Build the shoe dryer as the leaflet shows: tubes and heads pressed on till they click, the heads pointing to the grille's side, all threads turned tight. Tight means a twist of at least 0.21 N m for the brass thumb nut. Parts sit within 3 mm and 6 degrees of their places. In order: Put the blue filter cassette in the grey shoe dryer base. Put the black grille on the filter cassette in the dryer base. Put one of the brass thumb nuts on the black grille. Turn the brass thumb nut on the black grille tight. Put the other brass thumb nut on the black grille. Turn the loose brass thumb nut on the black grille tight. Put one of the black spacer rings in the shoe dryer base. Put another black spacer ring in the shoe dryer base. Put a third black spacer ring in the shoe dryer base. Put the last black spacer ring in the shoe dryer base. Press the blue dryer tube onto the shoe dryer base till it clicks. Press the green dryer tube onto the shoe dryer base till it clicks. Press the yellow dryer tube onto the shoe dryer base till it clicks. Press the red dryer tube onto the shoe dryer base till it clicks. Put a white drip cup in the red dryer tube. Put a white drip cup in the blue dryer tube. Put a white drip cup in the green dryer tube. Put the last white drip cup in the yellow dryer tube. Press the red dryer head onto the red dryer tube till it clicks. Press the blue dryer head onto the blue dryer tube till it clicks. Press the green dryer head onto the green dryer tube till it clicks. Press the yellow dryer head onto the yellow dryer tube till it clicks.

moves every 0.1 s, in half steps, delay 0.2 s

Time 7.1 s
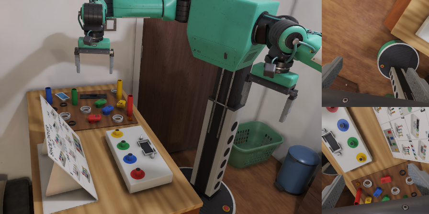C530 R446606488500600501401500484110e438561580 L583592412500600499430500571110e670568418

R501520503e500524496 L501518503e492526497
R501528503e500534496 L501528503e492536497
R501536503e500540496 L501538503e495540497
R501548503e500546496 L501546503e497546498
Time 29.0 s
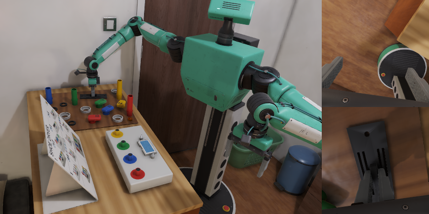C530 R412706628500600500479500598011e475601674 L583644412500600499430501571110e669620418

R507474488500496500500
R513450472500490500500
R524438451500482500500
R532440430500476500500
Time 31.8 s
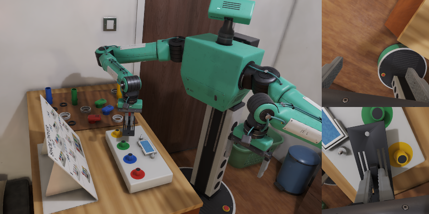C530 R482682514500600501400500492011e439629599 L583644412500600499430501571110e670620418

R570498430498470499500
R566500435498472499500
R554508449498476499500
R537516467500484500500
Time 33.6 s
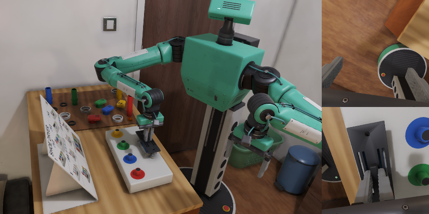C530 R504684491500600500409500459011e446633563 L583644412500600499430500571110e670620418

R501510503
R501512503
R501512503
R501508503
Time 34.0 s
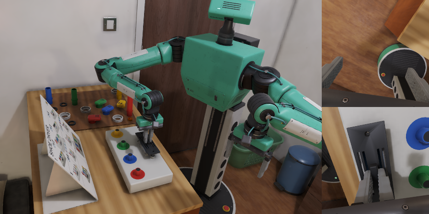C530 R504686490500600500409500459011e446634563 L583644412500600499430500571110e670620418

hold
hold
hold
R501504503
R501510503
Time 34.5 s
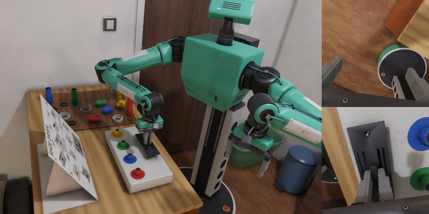C530 R504689490500600500409500459011e446635563 L583644412500600499430500571110e670620418

R501512503
R499510502
hold
R501500503
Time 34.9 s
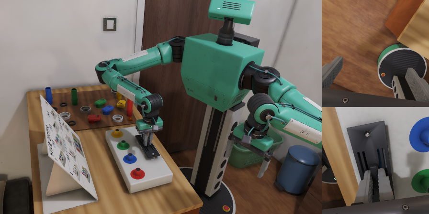C530 R504691490500600500409500459011e446636563 L583644412500600499430500571110e670620418

hold
hold
R501500503498502499517
hold
hold
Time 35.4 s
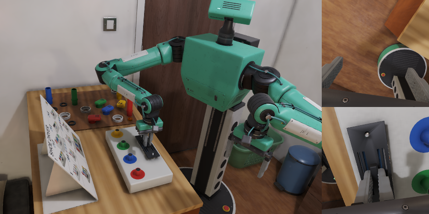C530 R504691490500600501409500459013e447637563 L583644412500600499430500571110e670620418

hold
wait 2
R496474510
R493454519500504500500
R487460539500508500500
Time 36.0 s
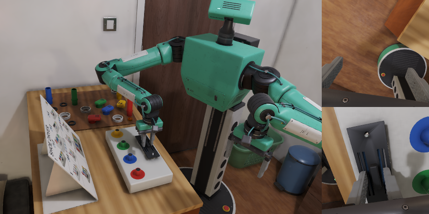C530 R504691490500600500408500460028e446637564 L583644412500600499430500571110e670620418

R481480561500514500522e480484554
R473496580500518500500
R468506593500522500500
R466510599500522500500
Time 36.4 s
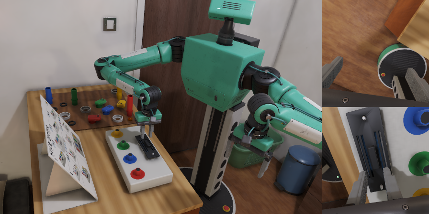C530 R501684498500600500406500466034e443633571 L583644412500600499430500571110e670620418

R467508597500522500500
R468510596500522500500
R468510596502522501500
R467510597503522499500
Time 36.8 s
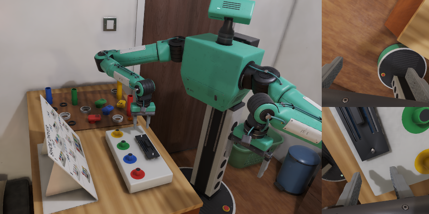C530 R494686519500600500402500482050e440632594 L583644412500600499430500571110e670620418

R466510596501522498500
R467512597500524500500
R468512596500522500500
R470512592500522500500
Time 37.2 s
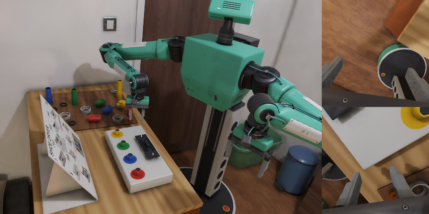C530 R487688537500600500400500496050e442629621 L583644412500600499430500571110e670620418

R472514586502520501500
R478516569502516501500
R484514549500512500500
R490508527
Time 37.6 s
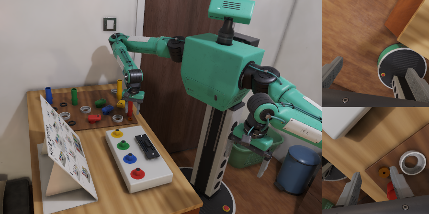C530 R479692559500600500401500515050e451620646 L583644412500600499430500571110e670620418

hold
hold
hold
hold
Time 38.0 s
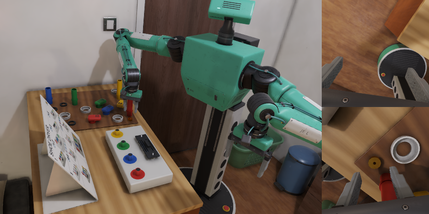C530 R477694566500600500402500520050e456616654 L583644412500600499430501571110e670620418

hold
hold
R503500499
hold
hold
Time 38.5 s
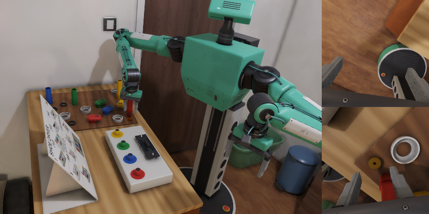C530 R477694566500600500402500520050e456617654 L583644412500600499430501571110e670620418

hold
R502534501
R502566501
R503564502
R502544501e491510485
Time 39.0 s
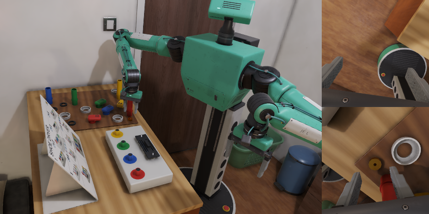C530 R477697566500600500402500520050e455618653 L583644412500600499430501571110e670620418

R502524501e493504489
R500510500
hold
hold
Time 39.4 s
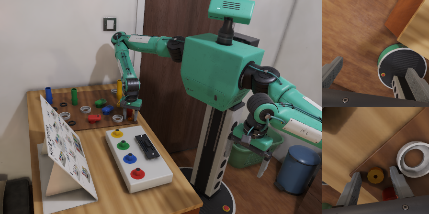C530 R477708566500600500402500520050e453621650 L583644412500600499430501571110e670620418

R502498501500500500460
R502498501500500500460
R502498501500500500460
hold
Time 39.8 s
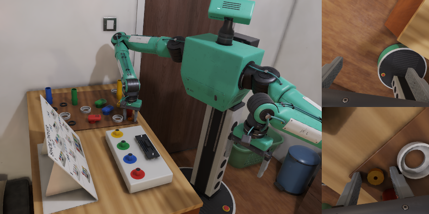C530 R477708566500600500402500520041e453621649 L583644412500600499430501571110e670620418

hold
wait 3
R506476490500496500500
R511454474500492500500
R517446450500484500500
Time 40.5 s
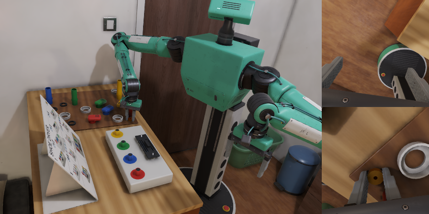C530 R477708565500600500402500520025e453621649 L583644412500600499430501571110e669620418

R527450427500476500500
R532450416500472500500
R533452414500470500500
R535460411500470500500
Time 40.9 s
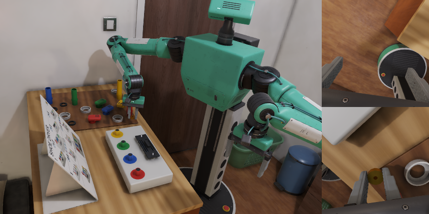C530 R482696552500600500400500506025e448624639 L583644412500600499430501571110e670620418

R537468407500470500500e471518373
R535474406500468500500e479512371
R536476405497468501500e489508375
R538478406497468501500
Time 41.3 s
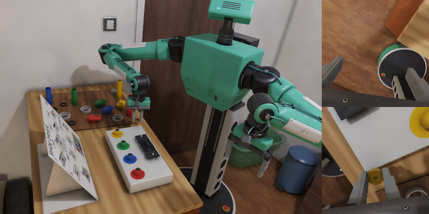C530 R490688532500600501402500483025e441630614 L583643412500600499430501571110e670620418

R536478405500468500500
R536484405500468500500
R536486405498468499500
R538488406498468499500
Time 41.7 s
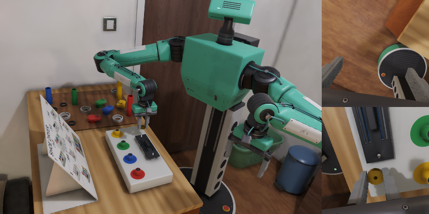C530 R498684511500600501409500459025e440631586 L583644412500600499430501571110e670620418

R538490406498468499500
R535492406498468499500
R533494414497470501500
R526502432497476501500e531492432
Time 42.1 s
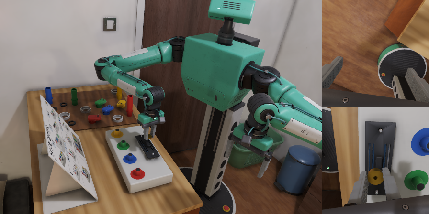C530 R506682489500600501422501438025e445631562 L583644412500600499430501571110e670620418

R518510452500484500500
R509510478500492500500
hold
hold
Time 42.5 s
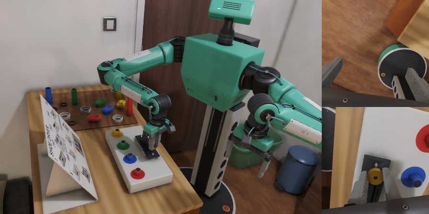C530 R511683475500600501432501426025e452630547 L583644412500600499430500571110e670620418

hold
R499498502
hold
R501506503
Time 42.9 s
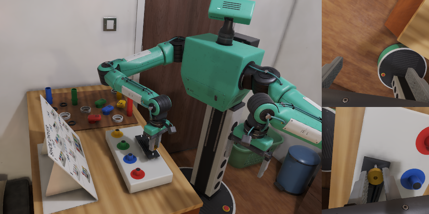C530 R511683475500600500433500426025e452630546 L583644412500600499430500571110e670620418

R501518503
R502524501
R500520500
R499514502
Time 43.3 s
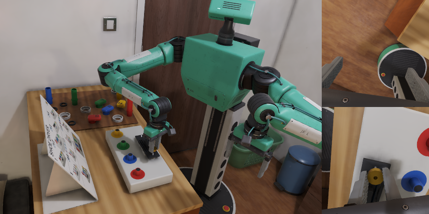C530 R511686475500600501433500426025e453631546 L583644412500600499430500571110e670620418

R501510503
R501510503
R501512503
hold
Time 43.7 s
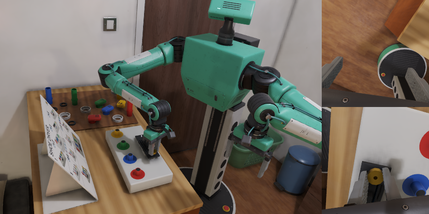C530 R511689474500600500433500426025e453633547 L583644412500600499430500571110e670620418

hold
R501504503
R500494504
R500474504
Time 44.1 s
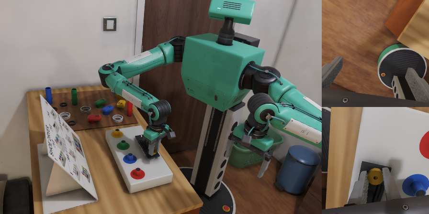C530 R511689474500600501433500426025e453633546 L583644412500600499430500571110e670620418

R501456503
R501468503
R501488503
hold
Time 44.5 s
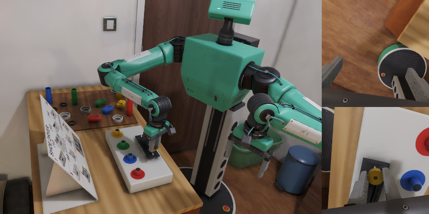C530 R511683474500600500433500426025e453631546 L583644412500600499430500571110e670620418

hold
hold
hold
R501498506
hold
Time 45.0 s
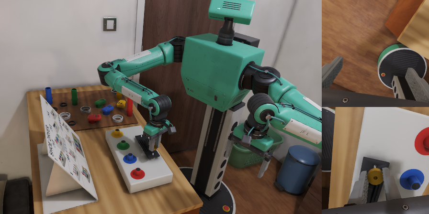C530 R511683474500600501433500426025e453631546 L583644412500600499430500571110e670620418

R500498504
hold
hold
R501512503
R500526504
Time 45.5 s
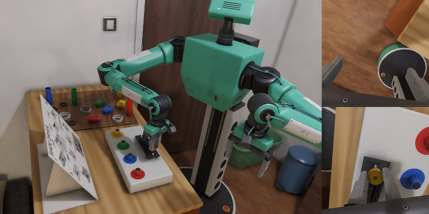C530 R511683475500600501433500426025e453631546 L583644412500600499430500571110e670620418

R500526504
R499516502
R499508502
R500504504
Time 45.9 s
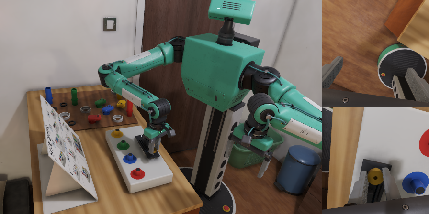C530 R511688475500600501433500426025e453633547 L583644412500600499430500571110e670620418

hold
R499500502
hold
R502498501
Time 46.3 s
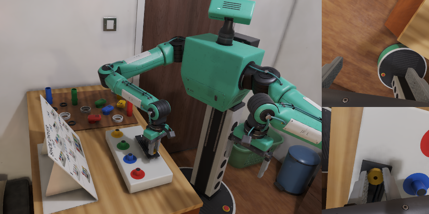C530 R511689475500600501433500426025e453634547 L583644412500600499430500571110e670620418

R502498501
hold
R502500504
hold
hold
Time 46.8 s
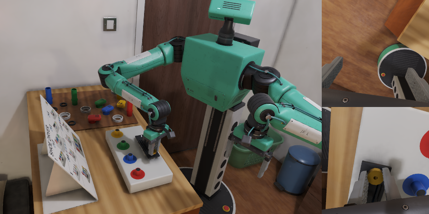C530 R511689475500600501433500426025e453634547 L583644412500600499430500571110e670620418

R500500504
hold
hold
R499498502
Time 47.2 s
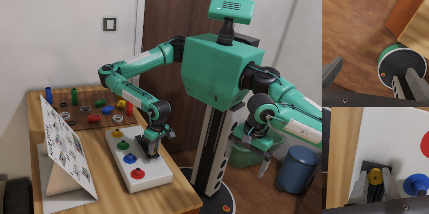C530 R511689475500600501433500426025e453634547 L583644412500600499430500571110e670620418

hold
R499498502
R499500502
hold
R501500503
R502504504
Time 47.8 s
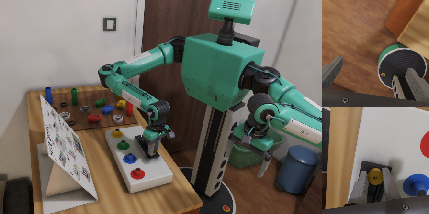C530 R511689475500600501433500426025e453634547 L583644412500600499430500571110e670620418

R502506504
R501502503
hold
hold
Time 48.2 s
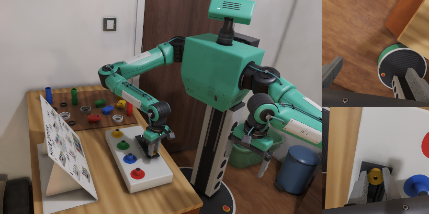C530 R511690475500600501433500426025e453634547 L583644412500600499430500571110e670620418

R501500503498542499504e502506501
R501500503498586499500
R501500503499602502500
R501500503499604502500
R502500501499604502500
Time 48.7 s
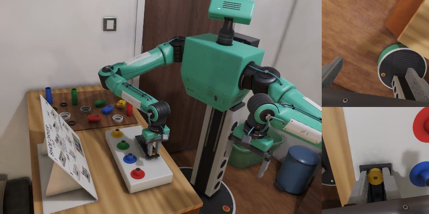C530 R511690475500600500409500459025e453636548 L583644412500600499430500571110e670620418

R502500501499604502500e508524503
R502500501499604502500
R502498501499604502500
R502498501499604502500
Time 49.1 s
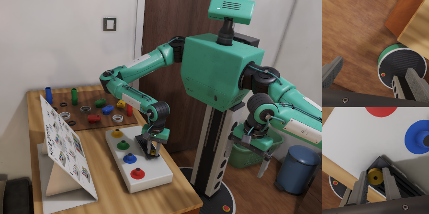C530 R510690475500600501406500534025e455642549 L583644412500600499430501571110e670620418

R502498501499604502500
R502498501499604502500e514528504
R503498502499604502500e504508500
R503498502499604502500e501500498
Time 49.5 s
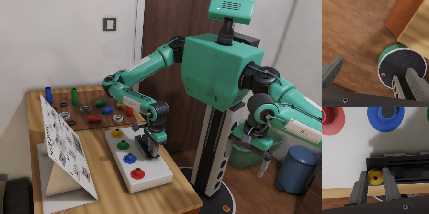C530 R510691475500600501457500590025e457649550 L583644412500600499430500571110e670620418

R503498502499596502500
R503498499497562501500
R503498499e501502498
hold
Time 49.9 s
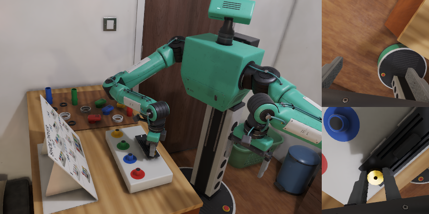C530 R510691475500600501526499596025e459651551 L583644412500600499430500571110e670620418

hold
R503498499497500501510
hold
hold
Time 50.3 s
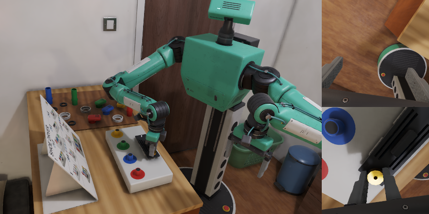C530 R510691475500600501530499595025e459651551 L583644412500600499430500571110e670620418

hold
R500498504500492500500
R500498504501454498500
R501498503501412498500
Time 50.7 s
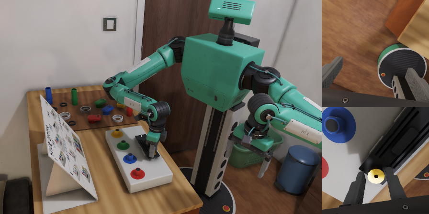C530 R511691475500600500530500595035e459651550 L583644412500600499430500571110e670620418

R501500503500394500500
R501498503500390500500e487466494
R501498503501388498500
R498498503501390498500
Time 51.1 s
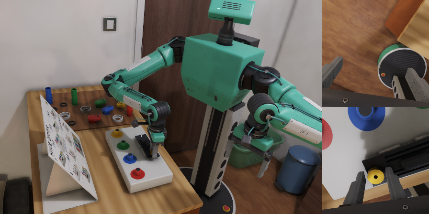C530 R511691475500600500466500594035e457647550 L583644412500600499430500571110e670620418

R498500503501390498500e489468495
R501498503501388498500
R501498503501390498500
R501498503501390498500
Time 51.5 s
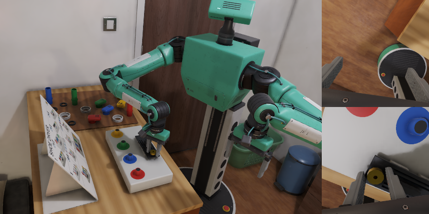C530 R511691475500600500407500538035e454640549 L583644412500600499430501571110e670620418

R498498503499390497500
R500498504499388497500e493472496
R500498504500388500500
R501498503500388500500
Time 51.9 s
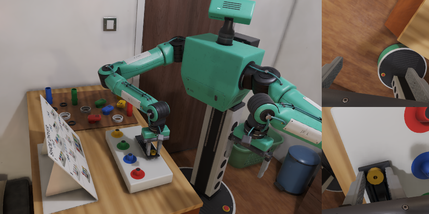C530 R511691475501600500410501457035e453635548 L583644412500600499430500571110e670620418

R502498501501390498500
R501500503501390498500
R499498502500390500500e497474493
R501498503501388498500
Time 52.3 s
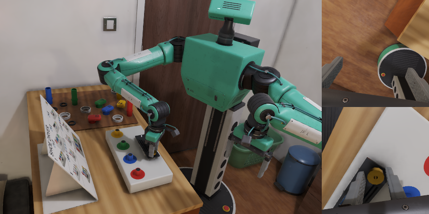C530 R511691475500600501471501404035e452629547 L583644412500600499430500571110e670620418

R501498503501390498500
R500500504499390497500
R498498503499388497500
R499498502500396500500e499478494
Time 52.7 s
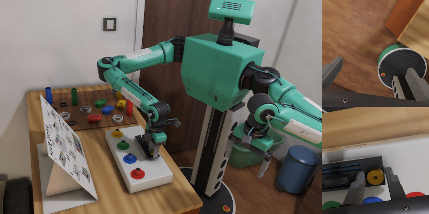C530 R511691475500600501552501415035e452625545 L583644412500600499430500571110e670620418

R501498503500436500500
hold
hold
R499498502500500500494
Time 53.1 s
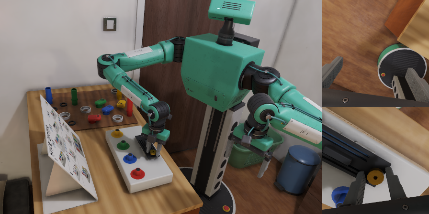C530 R511691475500600500591500459035e451621545 L583644412500600499430500571110e670620418

hold
R501498503500500500494
hold
R500498504498500499494
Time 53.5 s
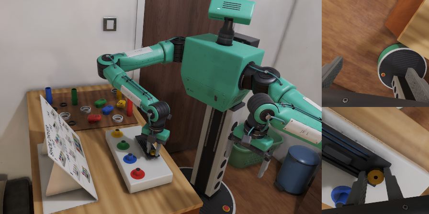C530 R511691475500600500592500460026e451621545 L583644412500600499430500571110e670620418

hold
R500498504500508500494
R501498503502548501500
R501498503501588503500
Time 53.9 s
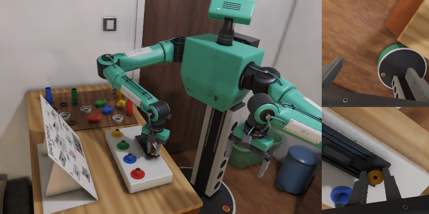C530 R511691475500600500591500459025e451621545 L583644412500600499430500571110e670620418

R501498503499606502500
R499498502499610502500
R498498503501612503500e506516499
R498498503501610503500
